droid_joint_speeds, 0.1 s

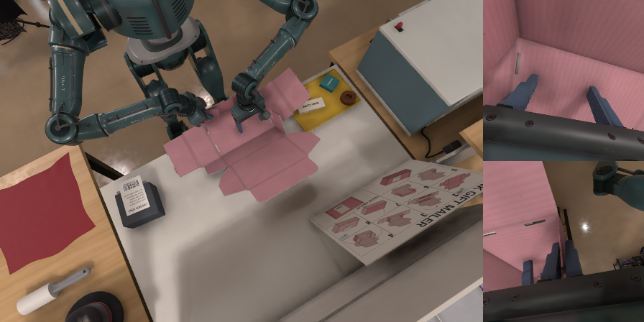R joints 70 34 -91 118 73 -60 173, 353 4 901, 0 46 -89, -100 0 -1, 8. L joints 71 37 -88 106 65 -82 74, 448 125 876, 15 1 -99, 6 -100 0, 80. Torso joints 422. Base. Camera 845 -88 1826, -29 11 -95, 48 87 -4

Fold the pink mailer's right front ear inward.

[0.00, -0.04, 0.01, -0.06, 0.02, 0.00, -0.02, 1.00, -0.06, 0.00, -0.02, -0.05, -0.05, 0.06, -0.03, 0.27, 0.000, 0.000, 0.000, 0.00]
